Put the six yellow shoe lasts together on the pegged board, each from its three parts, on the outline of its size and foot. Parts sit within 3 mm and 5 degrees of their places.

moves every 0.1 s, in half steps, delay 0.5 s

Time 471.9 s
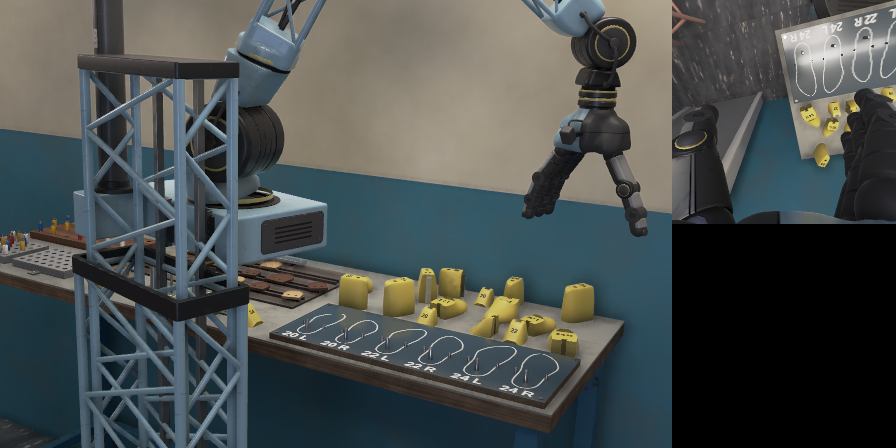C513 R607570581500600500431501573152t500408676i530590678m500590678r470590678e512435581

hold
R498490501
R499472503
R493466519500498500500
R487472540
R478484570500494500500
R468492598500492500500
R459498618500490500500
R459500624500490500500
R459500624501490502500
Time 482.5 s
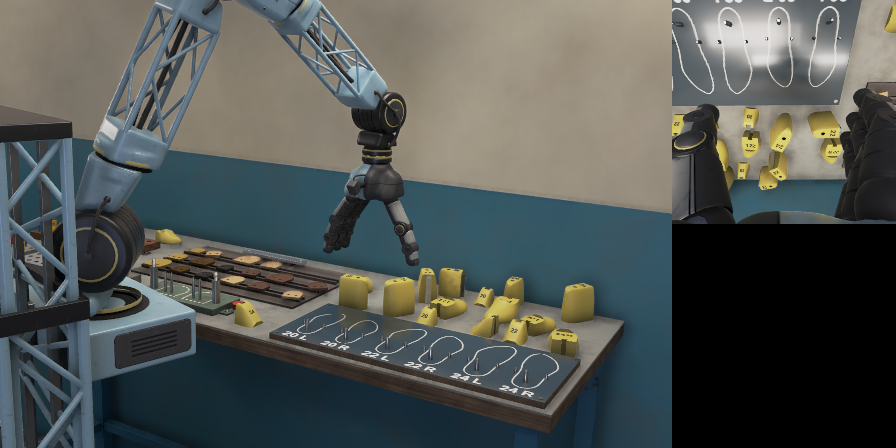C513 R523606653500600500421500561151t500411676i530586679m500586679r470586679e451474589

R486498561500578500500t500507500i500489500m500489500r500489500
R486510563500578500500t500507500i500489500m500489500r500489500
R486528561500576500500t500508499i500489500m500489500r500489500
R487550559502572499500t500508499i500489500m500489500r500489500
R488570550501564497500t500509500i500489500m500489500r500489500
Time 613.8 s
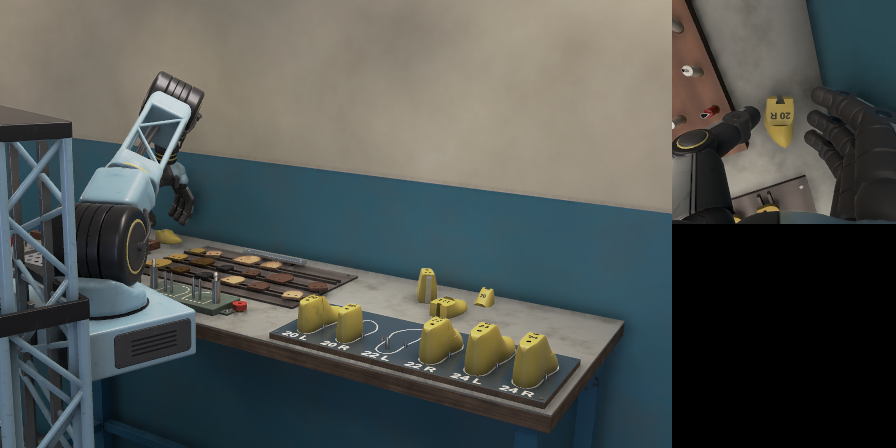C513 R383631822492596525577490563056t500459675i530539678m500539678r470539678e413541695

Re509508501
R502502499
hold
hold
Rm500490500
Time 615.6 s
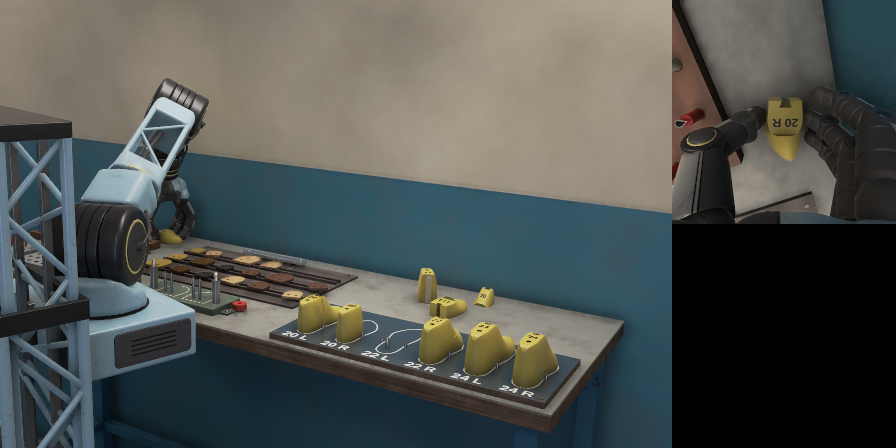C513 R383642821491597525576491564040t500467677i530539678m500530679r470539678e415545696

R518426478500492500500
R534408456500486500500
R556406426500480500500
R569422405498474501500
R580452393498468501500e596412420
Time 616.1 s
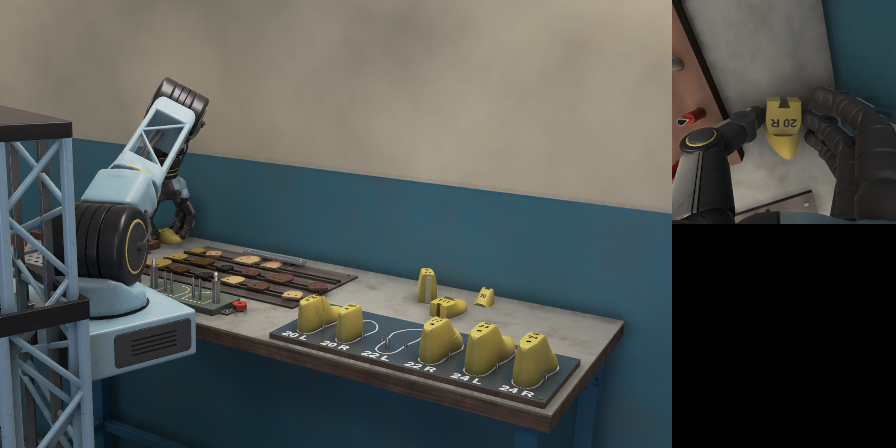C513 R384639821491597525576491564040t500466677i530539678m500529678r470539678e416542695

R581480391498466501500e599432421
R582496388498468501500
R582498388496468501500
R582498388496466501500
R582500388496466501500
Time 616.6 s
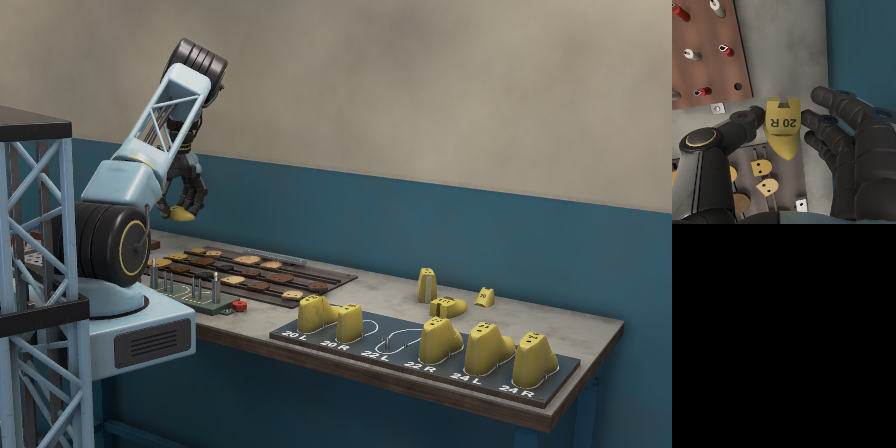C513 R398620802487596523562490577040t500466677i530539678m500529678r470539678e432519679

R582498388498466501500e579472419
R580498389498468501500e579478417
R583500390498468501500e572482417
R583500390498466501500
R582500388496466501500
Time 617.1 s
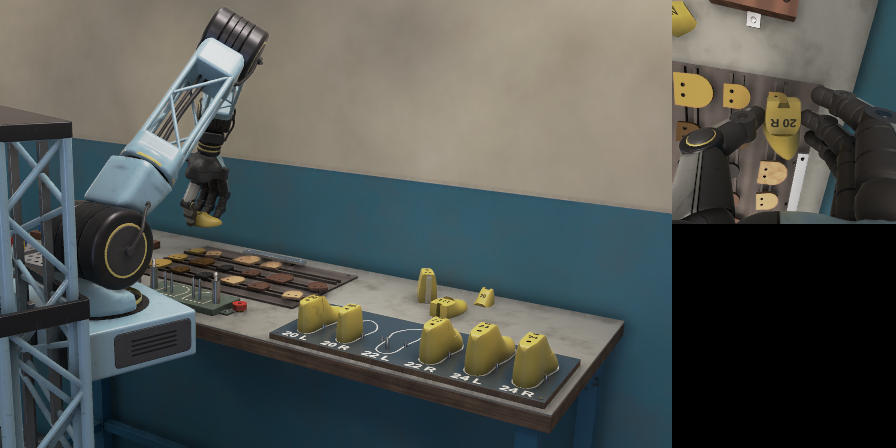C513 R418619774482597518538490592039t500466677i530539678m500529678r470539678e453506659

R582500388496468501500
R581498391498468501500
R581498391498466501500e552496412
R583500390498466501500e552502412
R583500390498468501500
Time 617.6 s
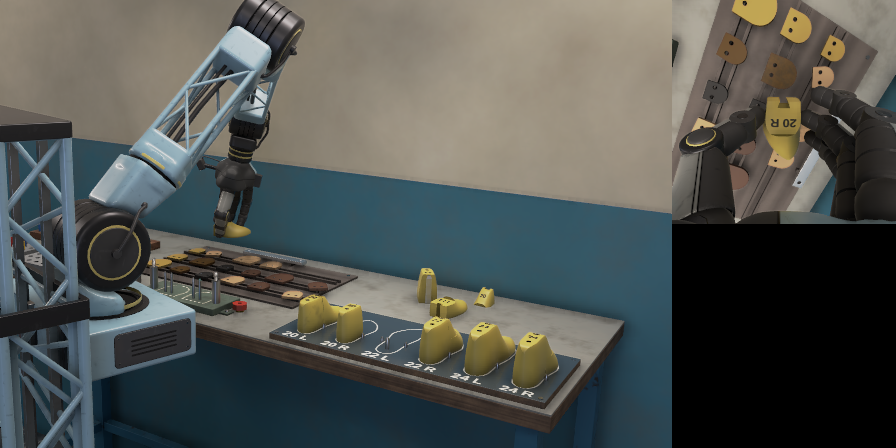C513 R439619746478597512510490599039t500466677i530539678m500529678r470539678e471500636

R581500391498468501500
R580500389498466501500
R583500390498466501500e531506413
R583500390498468501500e528508414
R581500391498468501500e522508416
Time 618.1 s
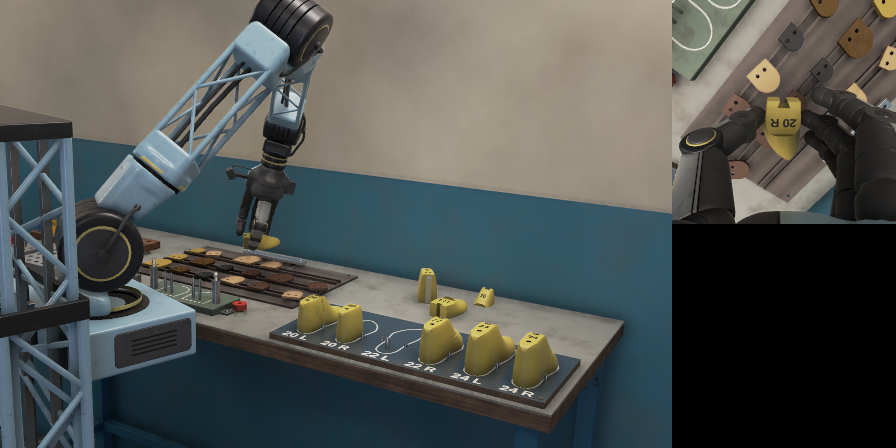C513 R460619718475597505481490598039t500466677i530539678m500529678r470539678e482497613

R581500391498466501500e518508417
R583500390497466499500e514510418
R583500390497468499500
R581500391498468501500
R581500391498466501500
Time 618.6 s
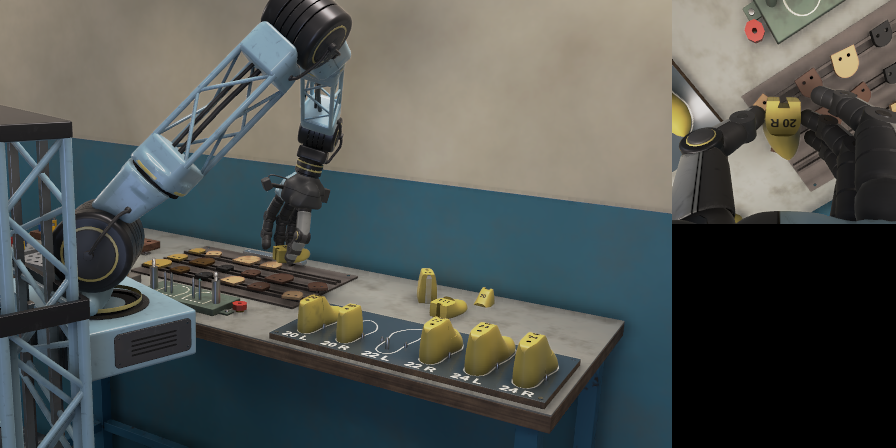C513 R480619690475597498454490588039t500466677i530539678m500529678r470539678e489498590

R580500389498466501500e505514423
R579500391497468499500e504516425
R571500405499472498500
R558502423499478498500
R537510451498484501500
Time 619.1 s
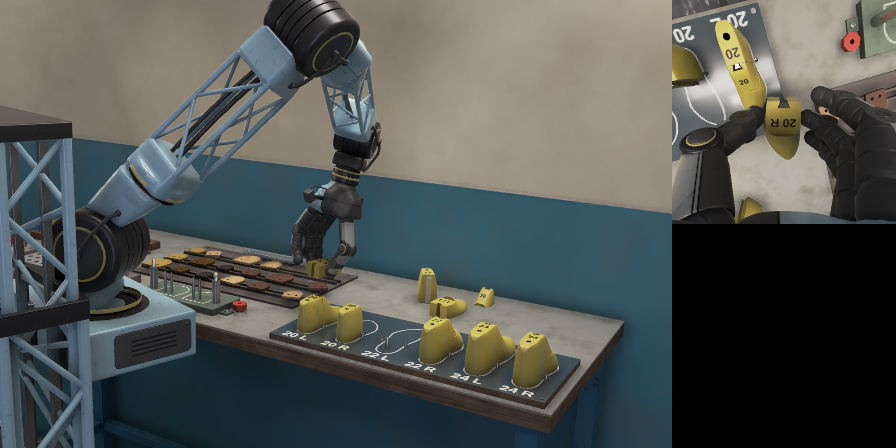C513 R501619662476597490431490572039t500466677i530539678m500529678r470539678e491500570

R519516475
R508514491
R503504497499500498500
R500498500
hold
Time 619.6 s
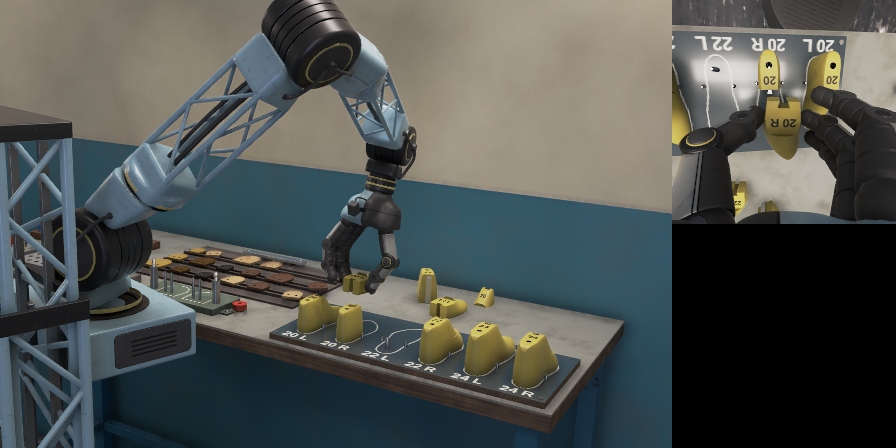C513 R517620640479597485417490555039t500466677i530539678m500528678r470539678e492503554

hold
hold
R498504501501500496500
R496510501501500491500
R496514499
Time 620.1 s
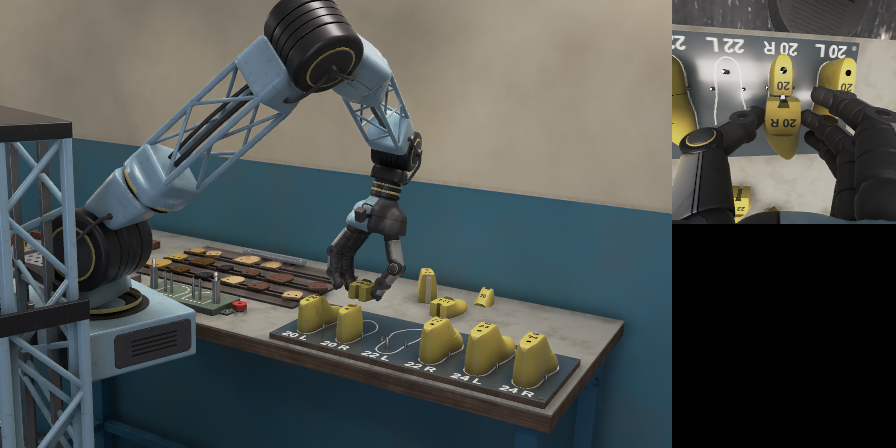C513 R518621639480597485416491554039t500466677i530539678m500528678r470539678e492504554

R498516501
R500518500
R499520498
R499524498
R499530498e516516499
R498536501
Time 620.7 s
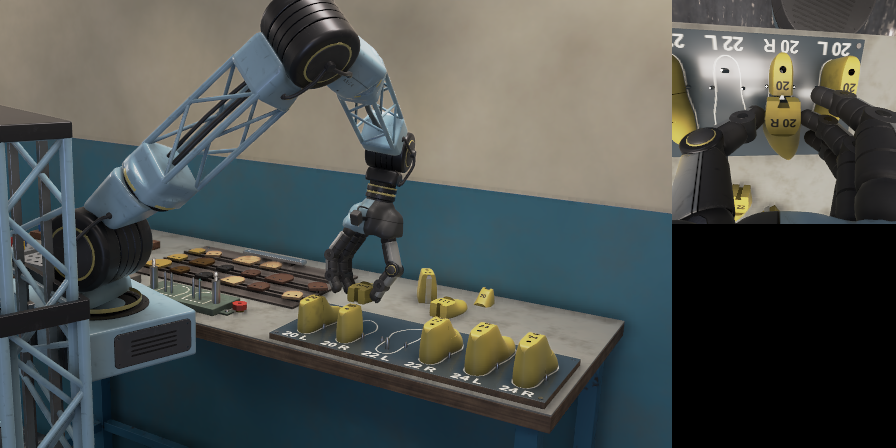C513 R517624639484598485416494554039t500466677i530539678m500529678r470539678e491503555

R497538499
R500536500
R500532500
R500526500
R500518500
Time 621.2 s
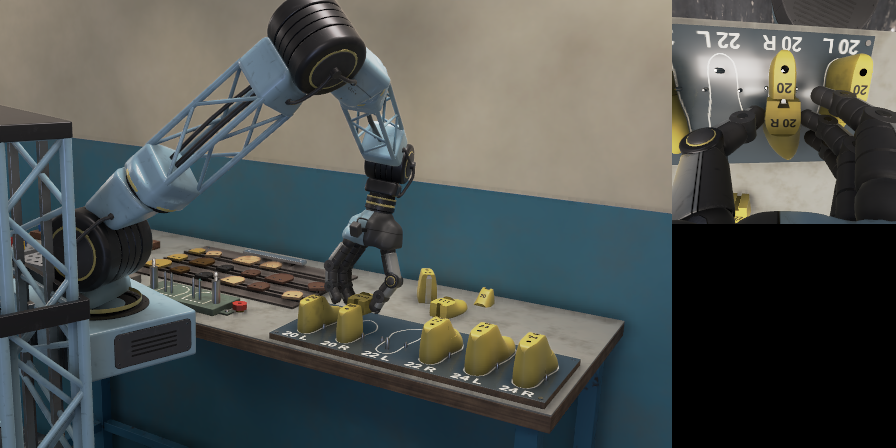C513 R517630639483597485416494554039t500466677i530539678m500529678r470539678e495506555

R501508502
hold
hold
hold
Rt500489500m500511500
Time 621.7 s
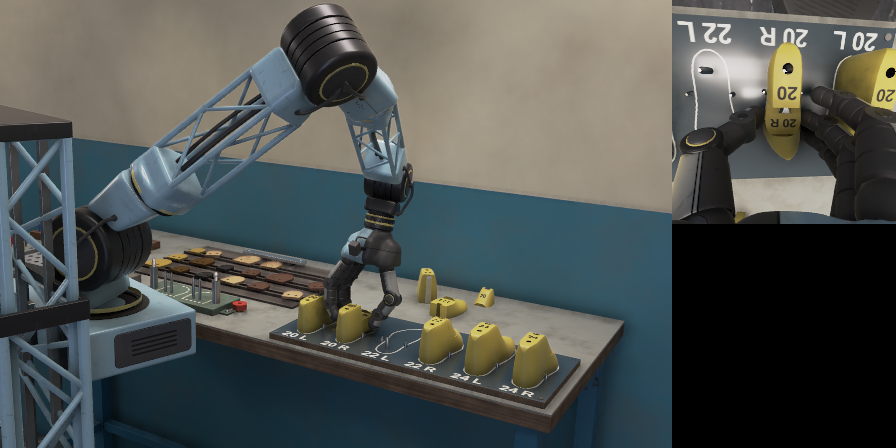C513 R517639639483597485416494554040t500466677i530539678m500529678r470539678e498510557

Rt500484499m500510500
Rt500481499m500510500
Rt500495499m500508500
Rt500505500m500503500
Rt500510500m500499500
Rt500508500m500498500
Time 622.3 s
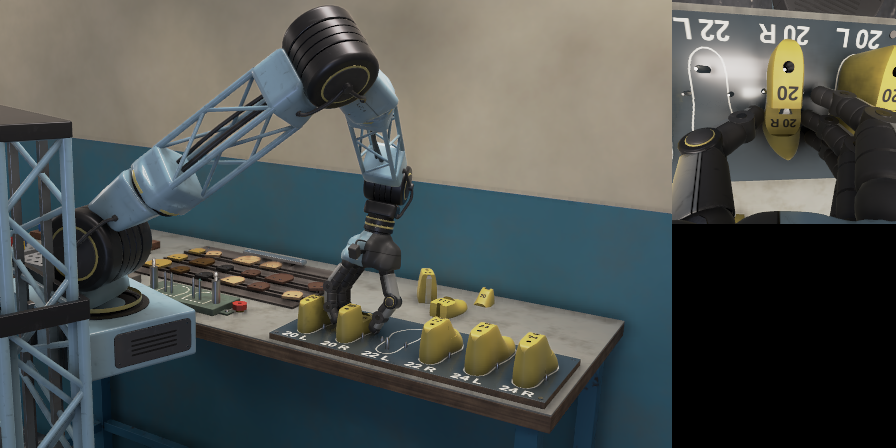C513 R517639639483598485416494554052t500459677i530539678m500534678r470539678e498510557

hold
Rt500503500
hold
hold
hold
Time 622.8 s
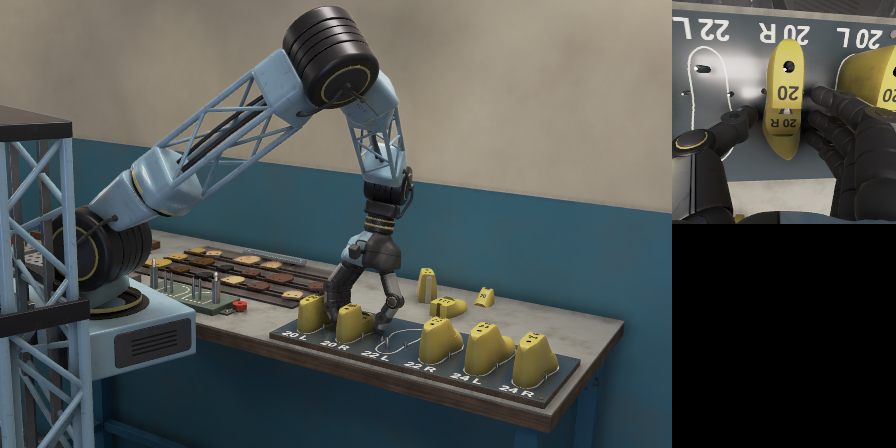C513 R517639639483597485416494554058t500458676i530539678m500539678r470539678e499510557

R500482500i500498500m500498500r500499500
R500460500t500502499i500499500m500499500e484484490
R505434503t500500499i500498500m500498500r500497500e475474487
R514424510r500498500e473474494
R537438530501500497500e491490511
R561466548503502497500e519512526
R588490567505502494500e541534544
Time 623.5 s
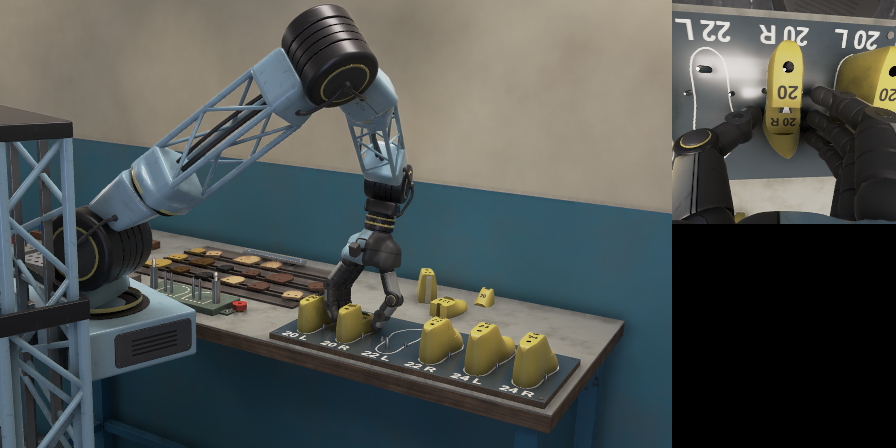C513 R517636639484598485416494554053t500461676i530538678m500538678r470539678e497508556

R602498579506502494500e551546555
R607500586506502492500e551550564
R611500587506504492500e549552569
R610502585505504490500e544554572
R611502587507504489500e540556573
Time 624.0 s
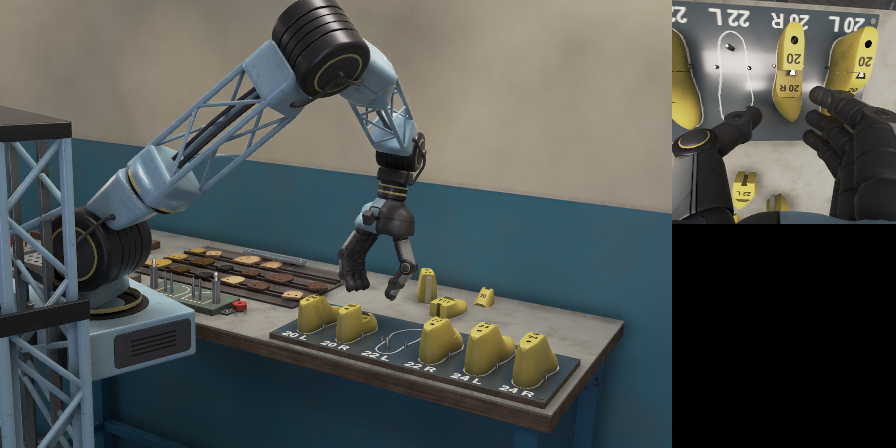C513 R529623648486598488416495554052t500461675i530537678m500537678r470537678e498508560

R608502586507502489500e537556577
R611502587507502489500e535560584
R611504587507502489500e528564590
R608508586507504489500e524570595
R595528575505504490500e519572588
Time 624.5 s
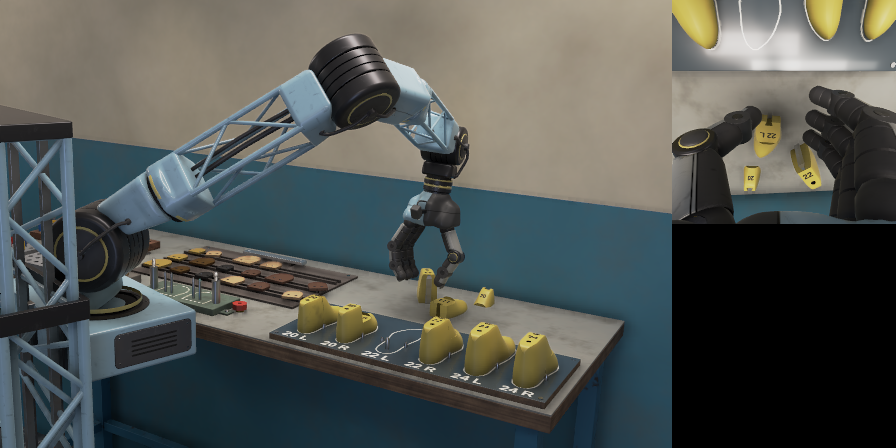C513 R557623670491599493418496557052t500461675i530537678m500537678r470537678e510522578

R578546562505502490500e518570576
R550550539
R526540521
R509522508
hold
